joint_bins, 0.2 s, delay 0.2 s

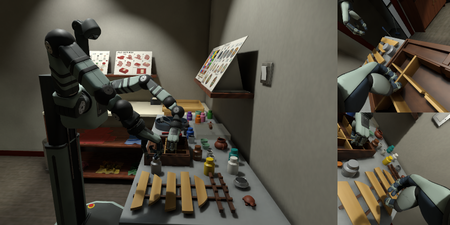R joints 168 30 -29 118 -11 -11 -49, 446 -389 953, 0 0 -100, 98 22 0, 14, tips 13 26 104, 20 52 105, 5 53 105, -9 34 56. L joints 108 -10 40 61 3 -45 -77, 508 -118 849, -6 7 -100, 13 99 7, 0, tips 14 -34 104, 18 -47 104, 3 -46 102, -8 -34 56. Torso joints 668. Base. Camera 523 -1041 1282, -3 97 -25, 100 3 1

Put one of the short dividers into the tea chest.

128 128 128 128 128 128 128 42 128 128 128 128 128 128 128 128 128 128 128 128 128 128 128 127 128 127 128 0 128 128 128 128 128 128 128 128 128 128 128 128 128 128 128 128
